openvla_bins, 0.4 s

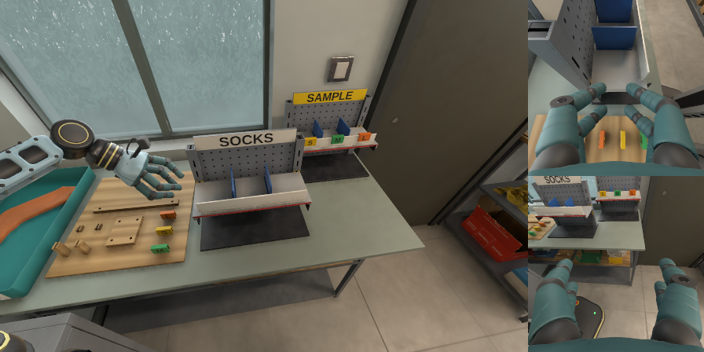R 419 269 217, -24 -25 94, 97 -14 21, 112, tips 19 -66 131, 19 66 131, -19 66 131, -19 -66 131. L -236 22 564, 71 43 56, 14 69 -71, 25, tips 18 21 131, 19 -21 131, -19 -20 131, -19 20 131. Base. Head 11 44. Camera 612, 0 -72 -69

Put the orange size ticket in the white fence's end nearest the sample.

128 128 128 128 128 128 255 128 128 128 128 128 128 128 128 128 128 128 128 89 159 179 129 134 122 58 128 128 128 128 128 128 128 128 128 128 128 128 128 128 128 128 128
